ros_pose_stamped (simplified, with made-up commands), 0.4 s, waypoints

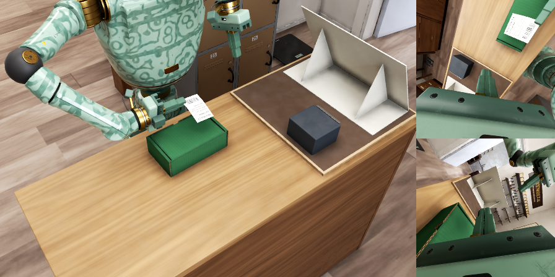R 413 -124 162, 4 100 -3, 17 2 98, 0. L 458 44 301, 34 1 -94, -92 -21 -34, 0. Base. Camera 1279 -629 1052, -57 40 -72, 57 82 0
right_pose: {position: {x: 0.4131, y: -0.1235, z: 0.1623}, orientation: {x: -0.078, y: -0.714, z: -0.694, w: 0.045}}
right_gripper: {position: 0.0000}
left_pose: {position: {x: 0.4583, y: 0.0441, z: 0.3012}, orientation: {x: -0.765, y: 0.619, z: -0.133, w: 0.113}}
left_gripper: {position: 0.0000}
base: {forward: 0.0000, left: 0.0000, turn_left: 0.000}

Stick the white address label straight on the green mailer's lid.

right_pose: {position: {x: 0.4131, y: -0.1228, z: 0.1624}, orientation: {x: -0.078, y: -0.715, z: -0.694, w: 0.045}}
right_gripper: {position: 0.0005}
left_pose: {position: {x: 0.4583, y: 0.0448, z: 0.3012}, orientation: {x: -0.765, y: 0.619, z: -0.134, w: 0.113}}
left_gripper: {position: 0.0004}
base: {forward: 0.0039, left: -0.0635, turn_left: 0.001}
